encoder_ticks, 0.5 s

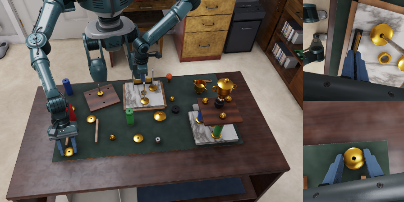R joints 72 29 -90 38 -104 45 19, 698 -345 27, 47 -5 -88, -7 -100 2, 41. L joints 96 20 -120 100 -88 62 156, 418 66 64, -1 1 -100, 98 -21 -1, 2. Torso joints 408. Base. Camera 1287 -169 925, -62 20 -76, 31 95 -1
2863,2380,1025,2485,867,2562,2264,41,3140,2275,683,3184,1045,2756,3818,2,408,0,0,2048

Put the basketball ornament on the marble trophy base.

2888,2417,1007,2585,830,2591,2343,33,3182,2321,706,3220,1079,2787,3752,13,408,0,0,2048
